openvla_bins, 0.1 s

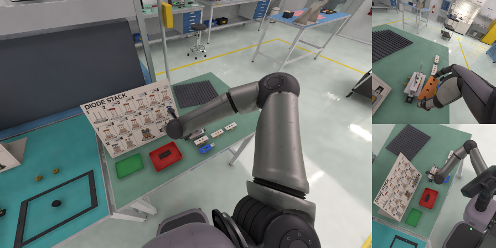R 23 25 643, -19 20 96, 96 -16 23, 42, tips 13 2 105, 13 75 105, 6 38 53, -9 36 47. Base. Head -18 52. Camera 672, 0 -61 -79

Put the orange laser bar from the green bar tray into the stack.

136 123 132 129 124 118 84 128 128 128 128 128 128 128 128 128 128 128 128 128 128 128 128 128
